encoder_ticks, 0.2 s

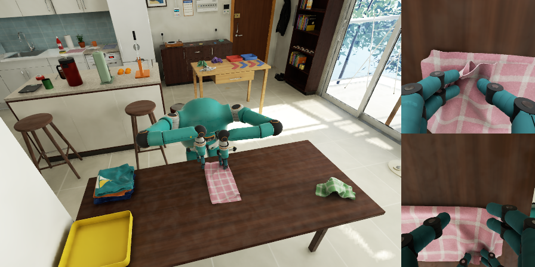R joints 128 63 -73 126 107 -90 -88, 390 -92 91, 0 -1 -100, -100 0 0, 48, tips 0 -33 145, 12 32 147, -12 33 147. L joints 123 54 -77 126 -83 86 100, 378 53 28, 0 1 -100, 100 1 0, 22, tips 0 20 146, 12 -19 147, -12 -18 147. Torso joints 313. Base. Camera 1296 -240 959, -81 14 -58, 20 98 -5
3506,2765,1215,3485,3262,1022,1051,48,0,-33,145,12,32,147,-12,33,147,3446,2657,1169,3485,1107,3030,3190,22,0,20,146,12,-19,147,-12,-18,147,313,0,0,2048

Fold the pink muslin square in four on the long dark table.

3506,2765,1215,3485,3262,1022,1051,48,0,-32,145,12,32,147,-12,32,147,3465,2663,1189,3482,1140,3046,3187,24,0,21,145,12,-19,146,-12,-19,146,313,0,0,2048
